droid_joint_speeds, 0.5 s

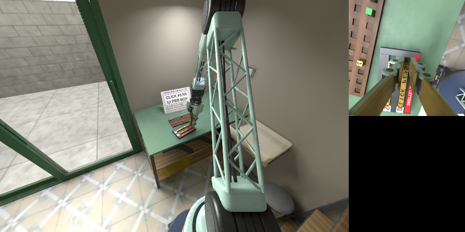R joints 27 45 112 0 23 -125, 666 -330 63, 0 0 -100, -99 -13 0, 13. Torso joints 144. Base. Camera 56 171 804, 68 -35 -64, -46 -89 0

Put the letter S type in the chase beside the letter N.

[0.00, 0.01, 0.00, 0.00, 0.00, 0.01, 1.00, 0.000, 0.000, 0.000, 0.000]
